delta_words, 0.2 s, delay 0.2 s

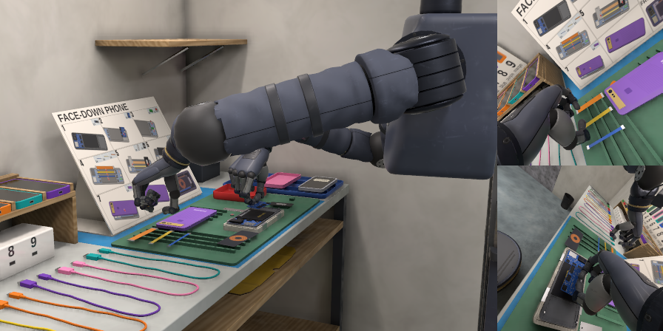R 11 396 1461, -1 100 -2, -50 -2 -87, 0, tips 18 35 107, 19 55 108, 7 45 62, -10 43 56, -22 42 51. L -190 377 1308, 0 100 0, 91 0 -41, 11, tips 18 -28 106, 18 -65 107, 6 -43 74, -10 -40 66, -21 -39 59. Base. Camera 1291, 0 20 98, 100 0 0

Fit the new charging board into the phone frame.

R right 4 up 11 away 6 cw 9t501506496i501493496m500500500r500500500l501499501 L right 0 open 1t500500500i500500500m500500500r500500500l500500500 B500500500
